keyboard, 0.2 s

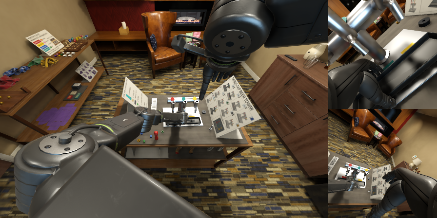R 126 206 257, 0 100 0, 49 0 87, 81, tips 13 -10 103, 18 89 104, 3 90 105, -11 90 102, -24 88 86. L 126 739 493, 1 100 0, 2 0 -100, 67, tips 12 1 105, 18 -78 106, 3 -79 105, -11 -79 102, -23 -78 91. Base. Camera 775, 0 77 64, 100 0 0

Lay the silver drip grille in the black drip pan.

L> a1 r17 x1
